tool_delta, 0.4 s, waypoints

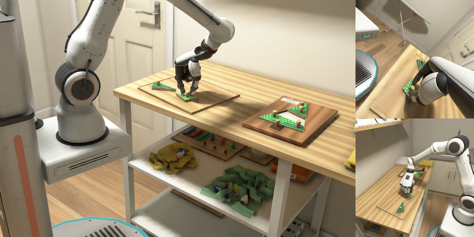R 46 590 1454, 0 100 -2, -75 1 67, 10, tips 21 44 177, 22 89 179, 9 62 105, -14 57 94, -30 55 85. Camera 639, 1 44 90, 100 -1 0

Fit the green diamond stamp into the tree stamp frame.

R500499505500500500501t500500500i500500500m499500500r500500499l500500500
